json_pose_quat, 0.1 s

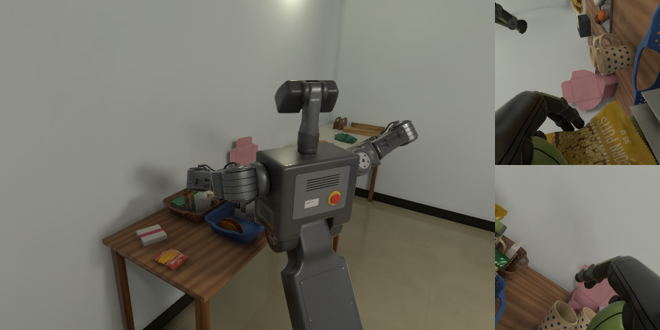R 467 -288 233, 51 25 -82, 74 35 57, 96, tips 15 -10 124, 24 103 125, 7 103 126, -10 41 66, -21 39 60. L 487 -60 202, 79 37 -48, -49 86 -14, 59, tips 15 -10 124, 24 -83 125, 7 -85 126, -10 -40 65, -21 -39 59. Base. Camera -735 580 830, 83 -42 -36, -44 -90 2
{"right": {"position": [0.467, -0.288, 0.233], "rotation": [0.159, 0.511, 0.806, 0.252], "gripper": 0.096, "thumb": [0.015, -0.010, 0.124], "index": [0.024, 0.103, 0.125], "middle": [0.007, 0.103, 0.126], "ring": [-0.010, 0.041, 0.066], "little": [-0.021, 0.039, 0.060]}, "left": {"position": [0.487, -0.060, 0.202], "rotation": [0.505, -0.255, 0.822, 0.070], "gripper": 0.059, "thumb": [0.015, -0.010, 0.124], "index": [0.024, -0.083, 0.125], "middle": [0.007, -0.085, 0.126], "ring": [-0.010, -0.040, 0.065], "little": [-0.021, -0.039, 0.059]}, "base": [0.000, 0.000, 0.000]}

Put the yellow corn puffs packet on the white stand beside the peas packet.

{"right": {"middle": [0.007, 0.103, 0.125], "ring": [-0.010, 0.041, 0.065], "little": [-0.021, 0.039, 0.059]}, "left": {"position": [0.486, -0.060, 0.202], "rotation": [0.505, -0.255, 0.822, 0.069], "gripper": 0.057, "thumb": [0.015, -0.012, 0.124], "middle": [0.007, -0.085, 0.125], "ring": [-0.010, -0.041, 0.064]}}
